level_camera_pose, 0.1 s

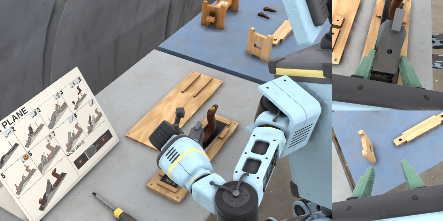R 596 759 1580, -42 75 52, 77 0 63, 52. L 78 943 984, 39 71 59, 84 0 -55, 47. Base. Camera 1025, 0 63 78, 100 0 0
R649690645458575552577500563052 L519736496539571559584500445047 B500500500

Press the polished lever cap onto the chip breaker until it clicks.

L520736497539571559584500446037
